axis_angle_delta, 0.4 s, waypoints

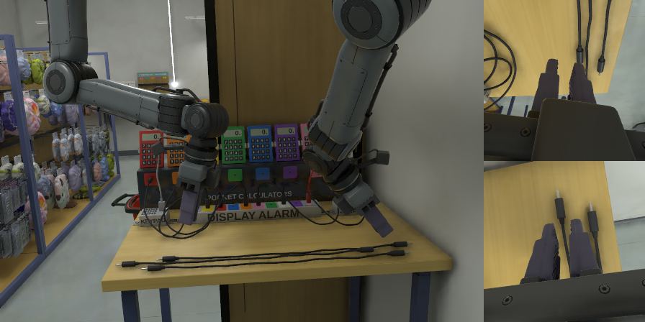R 432 -304 850, 48 -36 -80, -59 -80 0, 16. L 118 -41 890, -18 17 -97, -79 -62 4, 16. Base. Camera -306 -734 1185, 62 75 -22, 76 -65 -4

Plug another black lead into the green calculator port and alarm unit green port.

right position: 0.0 0.0 0.0
left position: -1.7 -1.5 -4.2; rotation: 0.59 0.44 0.67 21.6
base: 0.0 0.0 0.0
